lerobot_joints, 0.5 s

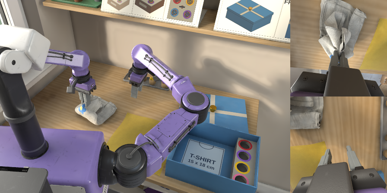R joints 101 47 87 87 -44 -108 3, 567 -216 92, 4 13 -99, 95 -30 0, 45. L joints 148 -3 41 93 -1 -72 45, 455 -11 111, 0 0 -100, -39 -92 0, 7. Torso joints 567. Base. Camera -364 -311 841, 77 4 -64, 7 -100 1
{"right_j1.pos": 101.0, "right_j2.pos": 46.8, "right_j3.pos": 87.1, "right_j4.pos": 87.2, "right_j5.pos": -44.3, "right_j6.pos": -107.7, "right_j7.pos": 2.9, "right_grip.pos": 48, "left_j1.pos": 148.3, "left_j2.pos": -3.4, "left_j3.pos": 41.1, "left_j4.pos": 93.4, "left_j5.pos": -0.7, "left_j6.pos": -72.2, "left_j7.pos": 45.2, "left_grip.pos": 8, "t1.pos": 566.8, "forward.pos": 0.0, "left.pos": 0.0, "turn_left.pos": 0.0}

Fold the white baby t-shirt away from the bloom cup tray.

{"right_j1.pos": 101.1, "right_j2.pos": 46.8, "right_j3.pos": 87.1, "right_j4.pos": 87.2, "right_j5.pos": -44.1, "right_j6.pos": -107.9, "right_j7.pos": 2.9, "right_grip.pos": 48, "left_j1.pos": 154.9, "left_j2.pos": -0.1, "left_j3.pos": 41.6, "left_j4.pos": 109.0, "left_j5.pos": -7.2, "left_j6.pos": -58.7, "left_j7.pos": 46.4, "left_grip.pos": 6, "t1.pos": 565.7, "forward.pos": 0.0, "left.pos": 0.0, "turn_left.pos": 0.0}
